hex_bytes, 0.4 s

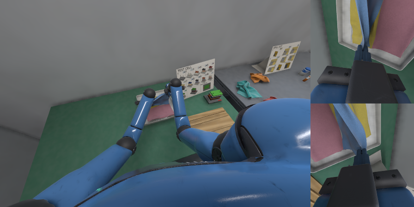R 105 681 591, -13 91 40, -27 -42 87, 2. L -63 687 508, -13 91 41, 27 42 -86, 4. Base. Head -17 54. Camera 1613, 0 81 58, 100 0 0

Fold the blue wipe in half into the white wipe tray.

7FC6F87F8800800800FFF7FB9047D2800800800F0A800800800800800
